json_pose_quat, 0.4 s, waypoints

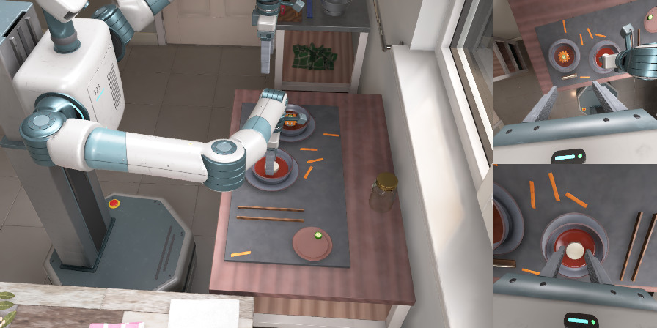R 586 59 49, 0 0 -100, 0 -100 0, 52. L 549 235 322, 0 0 -100, 0 -100 0, 88. Base. Camera 677 -1031 1255, -10 66 -74, 99 14 -1
{"right": {"position": [0.586, 0.059, 0.049], "rotation": [0.001, 1.000, 0.000, -0.001], "gripper": 0.052}, "left": {"position": [0.549, 0.235, 0.322], "rotation": [0.001, 1.000, -0.001, -0.002], "gripper": 0.088}, "base": [0.000, 0.000, 0.000]}

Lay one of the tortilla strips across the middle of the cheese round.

{"right": {"position": [0.578, 0.009, 0.093], "rotation": [0.002, 0.996, -0.094, 0.002], "gripper": 0.064}, "left": {"position": [0.584, 0.222, 0.271], "rotation": [0.001, 0.992, -0.124, 0.001], "gripper": 0.064}}
